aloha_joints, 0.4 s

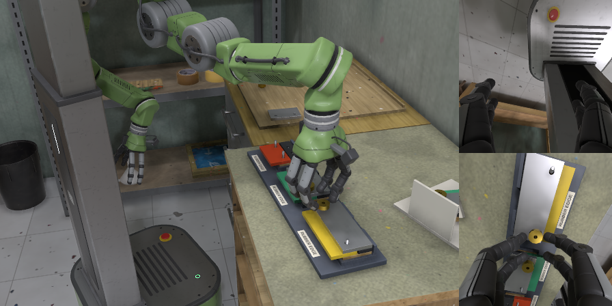R joints 83 13 59 30 134 128 -126, 139 -711 928, 0 0 -100, -100 5 0, 26, tips 19 -21 147, 18 21 146, -18 20 146, -18 -21 146. L joints -6 -23 -6 77 157 86 -111, 59 189 552, -42 0 -91, 0 -100 0, 126, tips 18 74 147, 18 -74 147, -18 -74 147, -18 74 147. Torso joints 744. Base. Camera -379 -1274 1465, 44 74 -50, 84 -53 -5
[-0.098, -0.406, -0.108, 1.351, 2.745, 1.508, -1.933, 1.00, 0.018, 0.074, 0.147, 0.018, -0.074, 0.147, -0.018, -0.074, 0.147, -0.018, 0.074, 0.147, 1.457, 0.232, 1.038, 0.516, 2.344, 2.237, -2.206, 0.20, 0.019, -0.021, 0.147, 0.018, 0.021, 0.146, -0.018, 0.020, 0.146, -0.018, -0.021, 0.146, 0.744, 0.000, 0.000, 0.000]

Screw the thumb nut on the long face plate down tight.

[-0.098, -0.407, -0.108, 1.351, 2.745, 1.508, -1.934, 1.00, 0.018, 0.074, 0.147, 0.018, -0.074, 0.147, -0.018, -0.074, 0.147, -0.018, 0.074, 0.147, 1.481, 0.241, 1.103, 0.390, 2.391, 2.158, -2.895, 0.20, 0.019, -0.021, 0.147, 0.018, 0.021, 0.146, -0.018, 0.021, 0.146, -0.018, -0.021, 0.146, 0.744, 0.000, 0.000, 0.000]
